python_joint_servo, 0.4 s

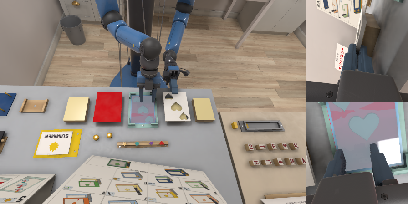R joints -33 16 95 -12 -92 30, 539 23 883, 38 0 -92, -1 -100 0, 42. L joints -18 -19 97 -125 -22 37, 508 148 891, 100 0 1, 1 -1 -100, 5. Torso joints 683. Base. Camera 869 -24 1459, -47 11 -87, 4 99 10
right.servo_j([-0.568, 0.280, 1.660, -0.211, -1.607, 0.531])
right.gripper.move(0.042)
left.servo_j([-0.313, -0.338, 1.693, -2.175, -0.381, 0.645])
left.gripper.move(0.005)
torso.move(0.683)
base.move(0.000, 0.000, 0.000)

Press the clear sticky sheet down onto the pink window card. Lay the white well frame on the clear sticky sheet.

right.servo_j([-0.549, 0.259, 1.718, -0.199, -1.640, 0.507])
left.servo_j([-0.317, -0.342, 1.699, -2.172, -0.382, 0.640])
left.gripper.move(0.000)
